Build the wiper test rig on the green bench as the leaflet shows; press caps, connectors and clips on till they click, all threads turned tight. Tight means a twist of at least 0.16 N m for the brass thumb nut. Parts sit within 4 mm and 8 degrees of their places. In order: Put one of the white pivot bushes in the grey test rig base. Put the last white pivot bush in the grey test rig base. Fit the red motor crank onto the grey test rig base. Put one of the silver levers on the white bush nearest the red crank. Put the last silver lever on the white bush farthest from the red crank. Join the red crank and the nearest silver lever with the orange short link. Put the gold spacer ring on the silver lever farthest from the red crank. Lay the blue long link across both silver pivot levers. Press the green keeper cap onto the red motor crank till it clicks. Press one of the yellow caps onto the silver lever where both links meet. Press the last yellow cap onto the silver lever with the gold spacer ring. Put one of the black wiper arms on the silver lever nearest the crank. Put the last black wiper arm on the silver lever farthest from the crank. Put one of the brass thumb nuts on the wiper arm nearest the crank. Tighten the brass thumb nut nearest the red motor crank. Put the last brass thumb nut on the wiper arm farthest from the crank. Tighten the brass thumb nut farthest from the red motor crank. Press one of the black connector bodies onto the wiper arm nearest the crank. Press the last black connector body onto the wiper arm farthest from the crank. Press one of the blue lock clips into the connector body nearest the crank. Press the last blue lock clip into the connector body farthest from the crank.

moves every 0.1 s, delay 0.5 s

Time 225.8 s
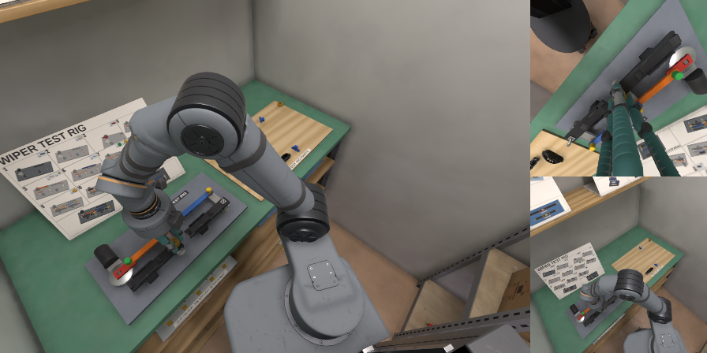C553 R436659312499600500423499436025e482549310

R500500500500557500500
R500500499500557500500
R500500499500557500500
R500500499500557500500
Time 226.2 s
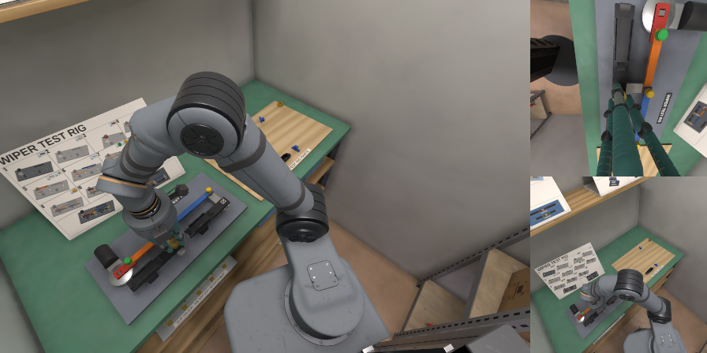C553 R436659312499600500400499501025e482549310

R500500499500556500500
R500500499500557500500
R500500499500557500500
R500500499499557500500
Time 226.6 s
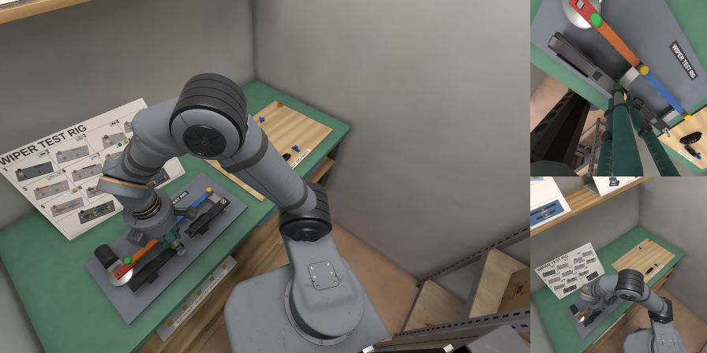C553 R436659312499600500445500583025e483549310

R500500499499557500500
R500500499500556500500
R500500499500557500500
R500500499499558500500
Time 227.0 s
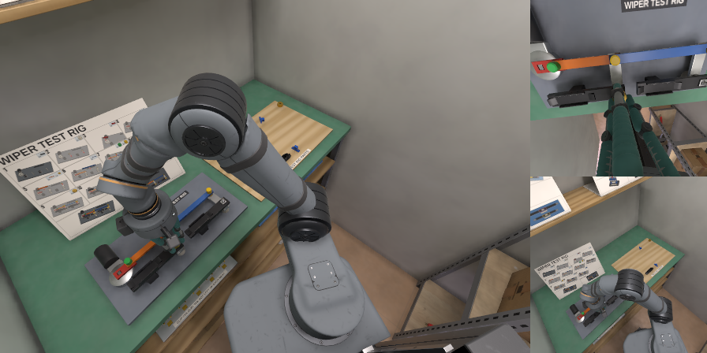C553 R436659312499600500527500596025e482549310

R499500498499560500500e502503501
R499500500500556500500
R501500499500551500500
R500500498500547500500
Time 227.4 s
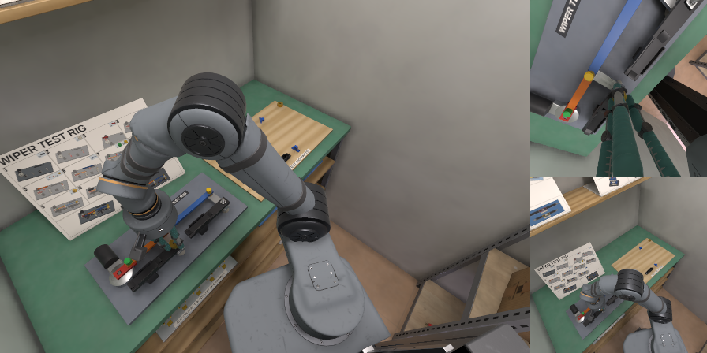C553 R436659312499600500585501553025e482549310

R499500499500543500500
R500500500499540499500
R501500500498537500500
R500500499499535500500
